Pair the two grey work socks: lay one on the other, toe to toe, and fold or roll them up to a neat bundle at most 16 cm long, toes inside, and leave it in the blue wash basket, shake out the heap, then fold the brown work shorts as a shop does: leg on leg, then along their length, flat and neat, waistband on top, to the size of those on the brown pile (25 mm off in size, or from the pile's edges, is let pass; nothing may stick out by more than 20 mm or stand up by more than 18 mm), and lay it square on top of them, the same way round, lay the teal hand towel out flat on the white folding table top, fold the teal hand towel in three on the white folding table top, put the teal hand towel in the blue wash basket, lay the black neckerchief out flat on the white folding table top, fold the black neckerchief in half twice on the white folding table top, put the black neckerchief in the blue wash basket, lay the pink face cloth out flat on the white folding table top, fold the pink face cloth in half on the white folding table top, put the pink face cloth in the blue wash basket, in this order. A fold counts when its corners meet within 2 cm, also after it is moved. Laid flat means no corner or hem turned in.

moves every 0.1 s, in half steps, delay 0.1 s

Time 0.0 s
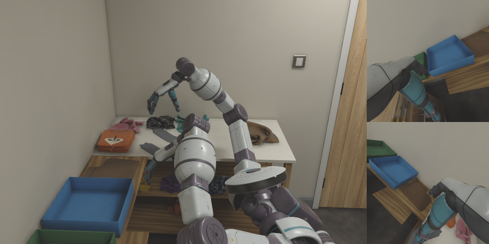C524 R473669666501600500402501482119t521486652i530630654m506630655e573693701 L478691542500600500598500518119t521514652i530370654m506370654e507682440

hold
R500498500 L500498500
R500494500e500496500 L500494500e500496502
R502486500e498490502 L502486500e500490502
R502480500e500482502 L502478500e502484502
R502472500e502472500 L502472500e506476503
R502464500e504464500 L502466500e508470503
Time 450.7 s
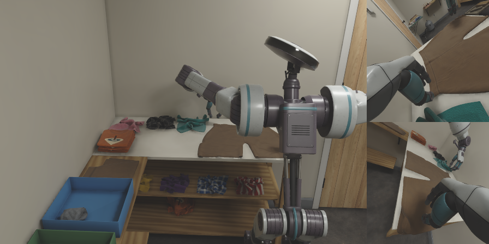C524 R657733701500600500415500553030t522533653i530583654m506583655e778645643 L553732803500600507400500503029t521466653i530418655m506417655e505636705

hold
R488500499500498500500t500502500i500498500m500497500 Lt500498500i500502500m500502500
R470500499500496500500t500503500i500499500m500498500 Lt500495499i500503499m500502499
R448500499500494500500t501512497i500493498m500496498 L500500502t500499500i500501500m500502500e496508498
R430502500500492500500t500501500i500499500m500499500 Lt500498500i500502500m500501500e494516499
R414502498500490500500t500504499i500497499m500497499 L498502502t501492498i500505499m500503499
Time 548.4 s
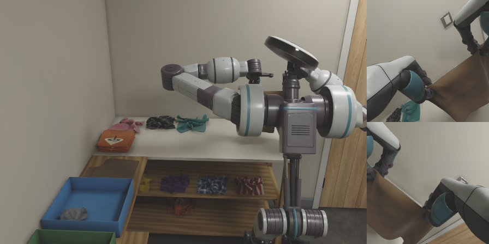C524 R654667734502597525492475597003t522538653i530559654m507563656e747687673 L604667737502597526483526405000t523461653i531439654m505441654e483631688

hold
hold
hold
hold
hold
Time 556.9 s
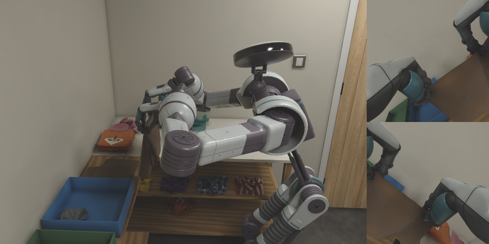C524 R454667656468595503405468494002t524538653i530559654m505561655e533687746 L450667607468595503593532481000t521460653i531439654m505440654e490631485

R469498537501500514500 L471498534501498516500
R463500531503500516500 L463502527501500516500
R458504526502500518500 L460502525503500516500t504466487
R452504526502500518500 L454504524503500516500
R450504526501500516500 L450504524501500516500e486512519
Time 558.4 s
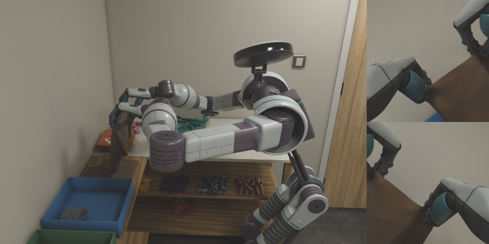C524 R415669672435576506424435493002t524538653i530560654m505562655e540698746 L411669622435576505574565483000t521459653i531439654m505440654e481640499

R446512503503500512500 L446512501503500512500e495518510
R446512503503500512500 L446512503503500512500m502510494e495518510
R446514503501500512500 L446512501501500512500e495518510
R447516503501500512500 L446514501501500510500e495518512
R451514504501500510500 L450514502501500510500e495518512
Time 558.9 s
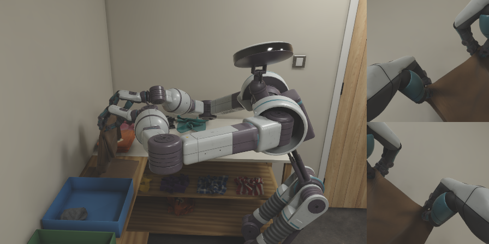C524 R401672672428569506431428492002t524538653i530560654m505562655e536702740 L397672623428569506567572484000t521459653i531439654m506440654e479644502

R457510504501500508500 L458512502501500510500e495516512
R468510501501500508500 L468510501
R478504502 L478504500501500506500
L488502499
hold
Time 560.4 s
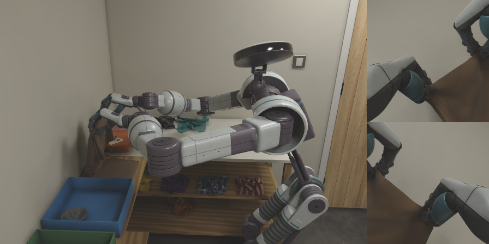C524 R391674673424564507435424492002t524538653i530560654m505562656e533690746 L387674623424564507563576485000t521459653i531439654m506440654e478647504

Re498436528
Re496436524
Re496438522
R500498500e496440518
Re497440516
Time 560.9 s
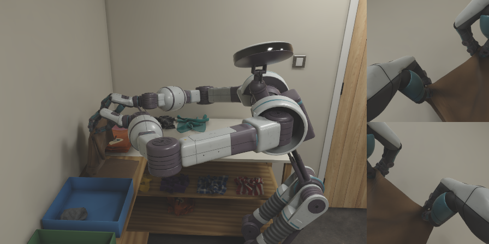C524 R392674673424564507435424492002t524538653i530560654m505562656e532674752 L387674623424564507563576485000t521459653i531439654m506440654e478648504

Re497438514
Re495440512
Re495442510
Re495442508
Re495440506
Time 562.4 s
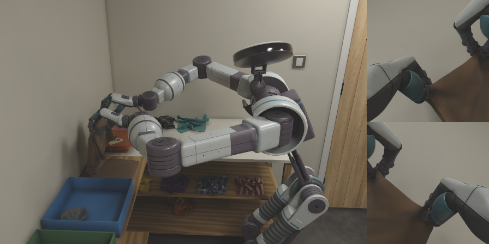C524 R392674673424564507436424492002t524538653i530560654m505562656e528633753 L387674623424564507563576485000t521459653i531439654m506440654e478648504

hold
hold
hold
hold
hold
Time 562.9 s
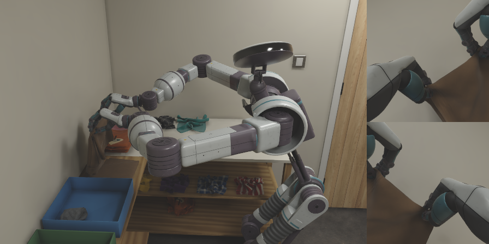C524 R392674673424564507435424492002t524538653i530560654m505562656e528633752 L387674623424564507563576485000t521459653i531439654m506440654e478648504

hold
hold
hold
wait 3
R496500502 L496500500
R488500501502500502500 L490500499500500502500
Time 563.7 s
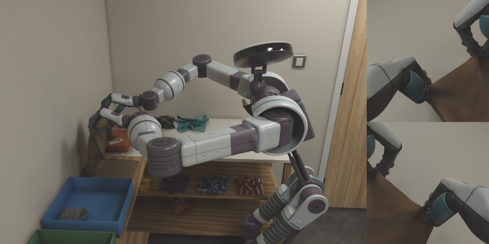C524 R392674673424564507435424492002t524538653i530560654m505562656e528633752 L387674623424564507563576485000t521459653i531439654m506440654e478648504

R480500500501498506500 L480500500500500504500
R476502500501498508500 L474502500499500506500
R470504501501500508500e483510488 L470502499499500508500e497504508
R468504501501500508500e479510484 L468504499501502510500e497506508
R466502501501500508500e479514484 L466502499501502510500e497508510
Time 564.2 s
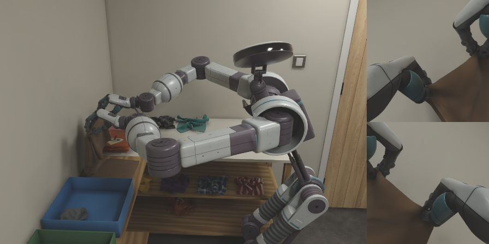C524 R385674673421560507439421491002t524538653i530560654m505562656e524635750 L381674623421561506559579484000t521459653i531439654m506440654e477649506

R468508501501500508500e481522486 L466508499501500508500e497514510
R466506503501500510500e481520486 L466506501501500508500e495514516
R468508503501500510500e481522484 L466510501501500508500e495516514
R468510503499500508500e481522484 L468510503499500510500e495516516
R468510503499500508500e483520484 L470510501501500508500e495516516
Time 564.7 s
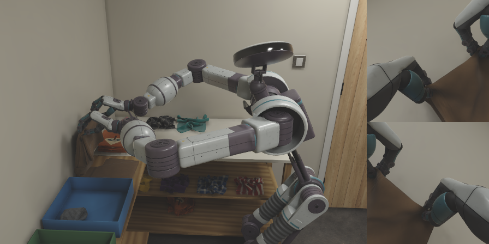C524 R376676674416555507445417490002t524538653i530560654m505562656e519640746 L372676623417555507553583484000t521459653i531439654m506440654e476653510

R472514502501500508500 L474514502501500506500e497516514
R478514500501500506500 L476514500501500506500e497514514
R484510501502500504500 L482512500
R488510501500500504500 L488508501500500504500
hold
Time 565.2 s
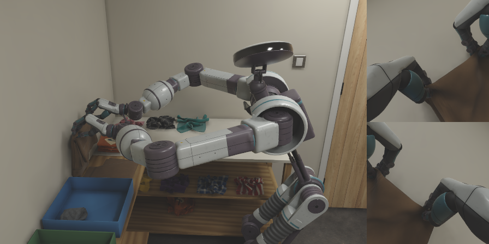C524 R370679674414551507449415490002t524538653i530560654m505562656e516644743 L365680624414551508549586485000t521459653i531439654m506440654e475656513

L500500500
hold
hold
hold
hold
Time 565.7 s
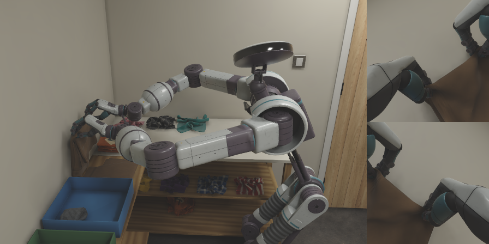C524 R369680674414550507450414490002t524538653i530560654m505562656e516645742 L365680624414550507549586485000t521459653i531439654m506440654e475656513

hold
hold
hold
hold
R494504499 L494504497
R490510501 L488510497
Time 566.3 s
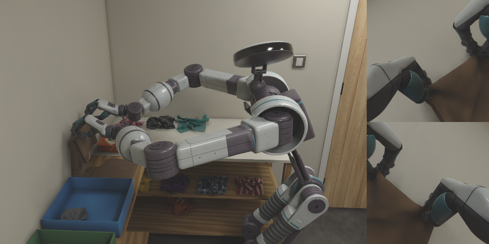C524 R369680674414550507450414490002t524538653i530560654m505562656e515645742 L365680624414550507549586485000t521459653i531439654m506440654e475656513

R486514501 L486514499
R488512503 L488512501
R494506501 L492506501
hold
hold
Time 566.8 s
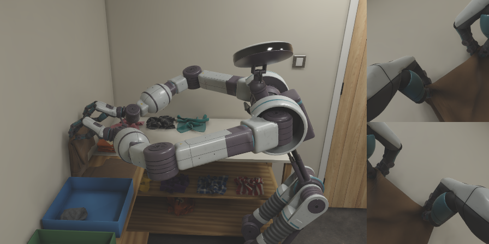C524 R366682674414550507450414490002t524538653i530560654m505562656e514647741 L362682624414550507549586485000t521459653i531439654m506440654e475658514

R518514500 L518514498
R599588495e541536538 L601588491e519546466
R690674489e577576563 L692670485e537594445
R734728487500500500500e587610560 L734722483e548630454
R722726488e573616537 L720724485502498502500e550638478
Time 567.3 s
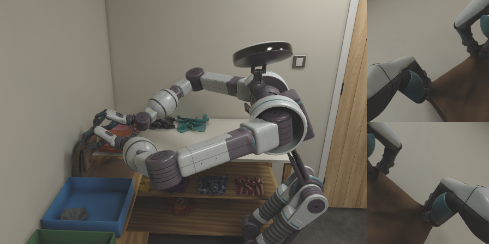C524 R392706672414550507449415490002t524538653i530560654m505562656e526660750 L387706622414551508549586485000t521459653i531439655m506440654e481674506

R665676491e553590519 L666676489e541610496
R607612493e533556509 L609612490e528570498
R563550494e520526506 L563550494e516532499
R547532496e514516505 L545530494
R524512500 L524512498
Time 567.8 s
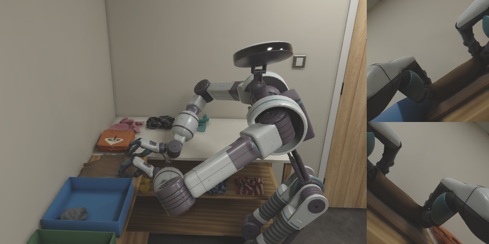C524 R425738670414550507450414490002t523538653i530560654m505562656e535674753 L420738620413550508548586486000t521459653i531439655m506440654e488691505

R510506501
L500500500
hold
hold
hold
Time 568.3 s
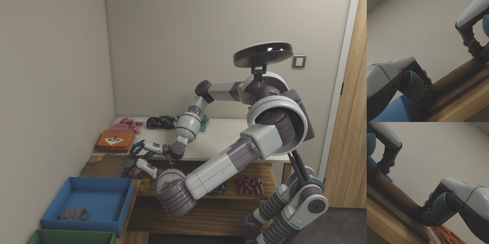C524 R427739670414550507449414490002t523538653i530560654m505562656e535675754 L422739620414550507549586486000t521459653i531439655m506440654e488692505

R502502500 L504502498
R504504500 L506504499
R508510499 L510510497
R512512499 L512512497
R514516499 L514516497
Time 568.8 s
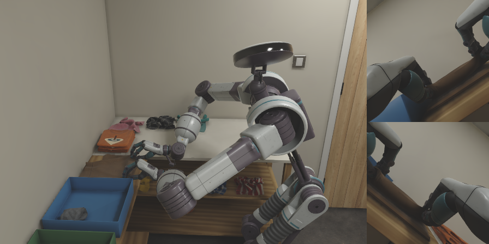C524 R428740670414550507449414490002t523538653i530560654m505562656e536676754 L424740619414550507549586485000t521459653i531439655m506440654e489693505

R512514501 L514514499
R508514501 L510514499
R504510500 L506510499
R502506500
hold
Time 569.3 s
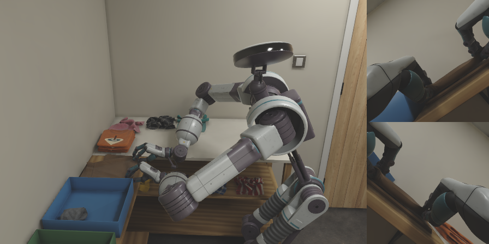C524 R430744670414550507449414490002t523538653i530560654m505562656e536678753 L426744619414550507548586485000t521459653i531439655m506440654e490695505

L500500500
hold
Rt502533489i498480490 Lt504468488i497522490
Rt501525492i499490495m501495495 Lt503476491i498513494m500503496
Rt499509498i499506499m500509498 Lt501493497i499493500m500489499
R500500500498500500500t498497500i500517500m501511497 Lt500505500i499484500m500480501
Rt498493501i499519501m500515499 Lt500508501i499482500m500484500
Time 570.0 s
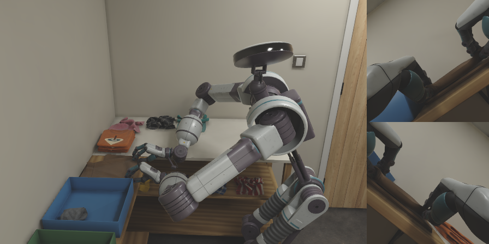C524 R430744670414550507449414490005t523542652i530567655m505569655e536678753 L426744619414550507548586485003t521456652i530433655m506432654e490695505

Rt498491501i500516499m500514500 Lt500511502i499484499m500488501
Rt499496500i500505499m500507501 Lt500504501i500494500m500496500
Ri500499500 Lm500499500
Rt500501500m500498501 Li500502500m500501500
hold
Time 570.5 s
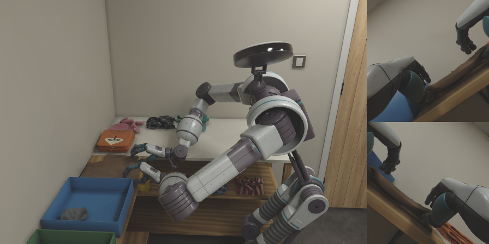C524 R430744670414550507449414491027t521534653i530582655m506582654e537678753 L426744619414550507549586485027t521465654i530418655m506418654e490695505

Rm500499500 Li500501500
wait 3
R502500500
R506500501 L506500501500500498500e498492500
R512500499500500498500 L512500499
R518498500 L518498500500500498500
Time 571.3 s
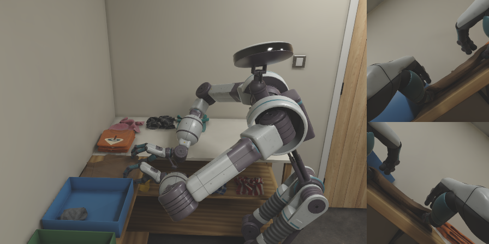C524 R431744670414550507449414491025t522535653i530581655m506580654e537677754 L427744619414550507549586486026t521465654i530419655m506419654e490694505

R526498498500500496500e509494509 L524500498498500496500
R532494497499500494500e513488513 L530492499499500494500
R536488497499500490500e517482516 L534488497499500490500
R536482497499500486500 L536482497499500486500
R532478497499500484500 L532478497499500484500
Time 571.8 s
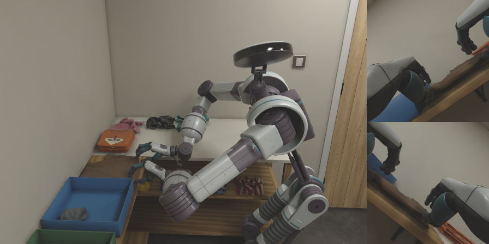C524 R440742669418557507443418491025t521535653i530581655m506580654e541674757 L435742619418557507555582485026t521465654i530419655m506419654e491694502

R520476498497500484500 L522476500497500484500e495478488
R508472501498500482500 L508474499498500482500e491470489
R500470502498500478500 L498470500498500480500
R496470502498500476500 L496470500498500476500
R496466500498500476500 L496466502498500476500
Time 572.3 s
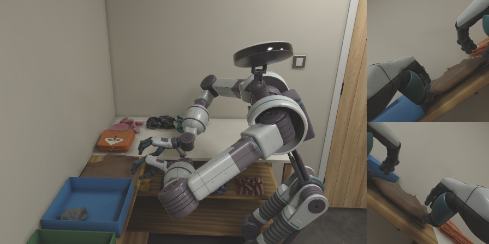C524 R443736669429570506429429493025t521535653i530581655m506580654e545666761 L438736618429570506569571484026t521465654i530419655m506419654e490687499

R496464500498500476500e501452510 L496466502498500476500e489462491
R494464503498500476500e499448508 L494464499498500476500e487458491
R492464501498500476500e499450506 L492466499496502476500e489458491
R494466501498500476500e500454504 L492466501496502476500e491462493
R492466499498500478500e498454502 L494466501498500478500e490462497
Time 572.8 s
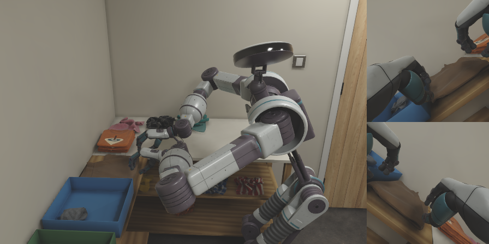C524 R442727669446584504416446494025t521535653i530581655m506581654e545654763 L437727618446584504582554482026t521465654i530419655m506419654e487678497

R492470501498500476500 L494472501498500478500e490464497
R492474501498500476500 L492474501498500476500
R490476501498500476500 L490478501498500476500
R486478501498500476500 L486478501498500476500
R482478502498500476500 L484482501498500476500
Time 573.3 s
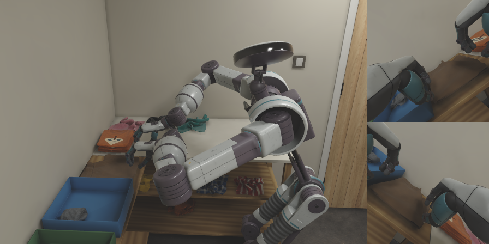C524 R440721669464593503407465494025t521535653i530581655m506581654e543643763 L436721619464593503592536481026t521465654i530419655m506419654e485670496

R480482502498500476500 L478482500498500476500
R476482502498500478500e477454484 L476482502496500476500e489466507
R474484502498500478500 L474484502496500476500e487464511
R472484503498500476500 L470484503498500478500
R470488503498500476500 L470490501498500478500
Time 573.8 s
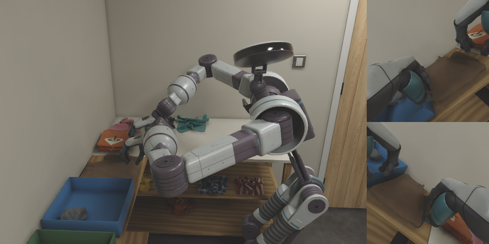C524 R435718670485599501401485495025t521535653i530581655m506581654e537633758 L431718619485599501597515481026t521465654i530419655m506419654e482662498

R470486501500500478500 L470488501498500480500
R474492502500500482500 L474492502500500482500
R480494502499500486500 L480494502499500486500
R486494503499500490500 L488496501499500490500
R494496501 L494496501
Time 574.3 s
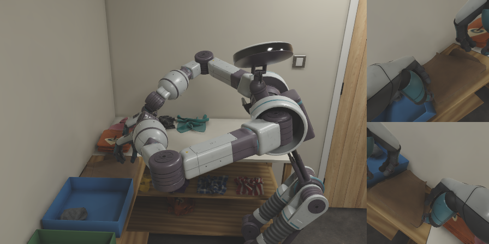C524 R430715670500600500400500494025t521535653i530581655m506581654e531627754 L425715619500600499598500481026t521465654i530419655m506419654e480659502

Re496492496
R500500500
hold
hold
hold
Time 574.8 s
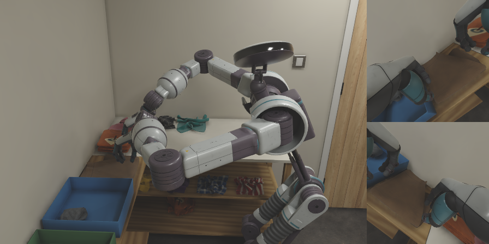C524 R430715670501600500400501494025t521535653i530581655m506581654e530626753 L425715619500600500598500481026t521465654i530419655m506419654e480659502

L498500500
hold
hold
hold
R496502500500498500500t500503500i500495500m500497500 L500502502500504500500t500503500i500497500m500497500
R490504501500496500500t500504500i500494500m500495500 L500502504500508500500t500506500i500493500m500493500
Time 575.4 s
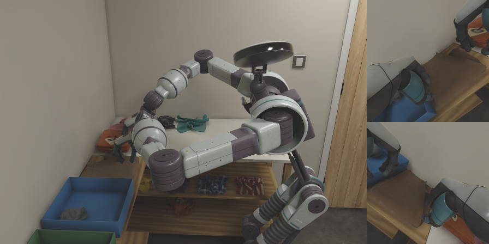C524 R429715670500600500400500494024t522536653i530580655m506580654e530626753 L425715620500600500598500480027t521466654i530419655m506418654e480659502

R482506502500492500500t500504500 L501504508500514500500t500509500i500491500m500491500
R478506504500490500500i500497499m500499500 L501506510502518500500t500509500i500491500m500491500
R473508506500486502500t501510498i500493498m500497499 L503508512502522500500e503498492
R469510505500484502500t500501500i500501500m500499500 L503508514502526500500
R469510505500484502500t500503499i500499499m500498499 L503508516500528500500
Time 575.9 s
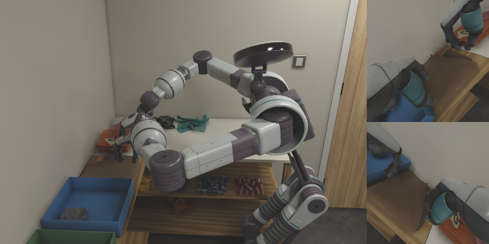C524 R423717671500600500401500484009t522544652i530572654m506575654e528627752 L426717622500600500593500464049t521476654i530407655m506407655e481659500

R467510505500484502500t499497501i500504501m500501501 L503510516500528500500
R467512505500484502500e485502489 L503512516502526500500
R469514505500484500500i500502501e483500486 L503512516502526500500
R470512503500484500500e485504489 L503512516502526500500
R470512503500484502500e485506489 L501508516502528502500
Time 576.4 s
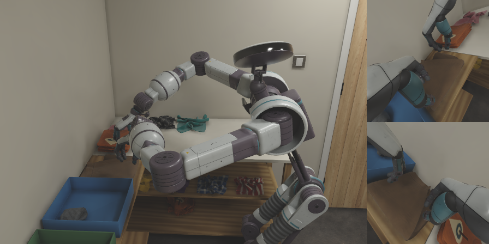C524 R415720672499600500405499469014t521541653i530575655m506576655e524628749 L426719627499600500582501442049t521477654i530407655m506407655e481660500

R474518504500484502500 L503514516502528500500
R472514503500484502500 L500508518502526500500
R474516504500484500500 L502512518502526500500
R472516503500486502500 L503514516502526500500e497500506
R472516503500486502500 L501514516502528500500
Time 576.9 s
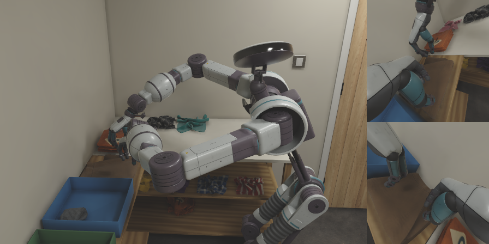C524 R408724673499600500410499456014t521541653i530575655m506576655e520632746 L427723631499600501565502424049t521477654i530407655m506407655e481661501

R472516502500486500500 L500512518500528500500
R472518502498486500500 L500514520500526500500
R472520503498488500500 L500514522502526500500
R472520503500488502500 L500514522502526498500
R472518502500488502500 L500512522500528500500
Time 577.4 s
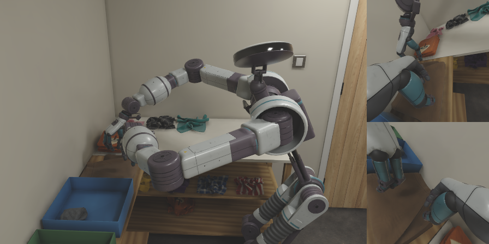C524 R400729674498600499416498446014t521541653i530575655m506576655e516639742 L426726637499600502545502411049t521477654i530407655m506407655e479662506

R474522502500488500500 L498514520500526500500
R474522502500488500500 L498516520500526500500
R476524502500486502500e482530480 L498518520502526498500e492512525
R478524502500486502500 L498518518502528500500
R480526502500488500500 L501520514502528500500
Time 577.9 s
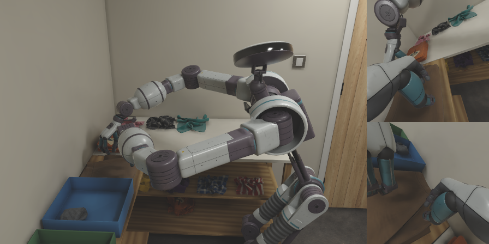C524 R394734674498600498423497436014t521541653i530575655m506576655e511647738 L426730642500600503522503403049t521477654i530407655m506407655e477666512

R484528501500488500500 L501522512500526500500
R486532503500490500500 L499528510500520500500
R489534507 L499534508500512500500
R493538509500498500500 L502542504
R493536513 L502542504500502500500
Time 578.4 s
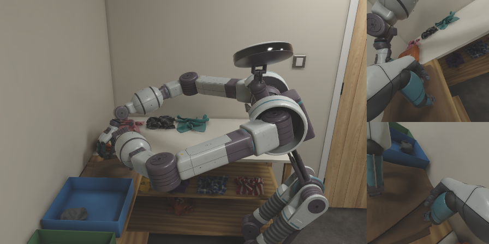C524 R391743675499600498428498431014t521541653i530575655m506576655e509656734 L426738644500600503507503400049t521477654i530407655m506407655e477672517

R494530520 L502536502e501514508
R494522524 L500530500
R494512524 L500518500
R496514522t499499500 L502516500
Rt497497501 Lt501501500
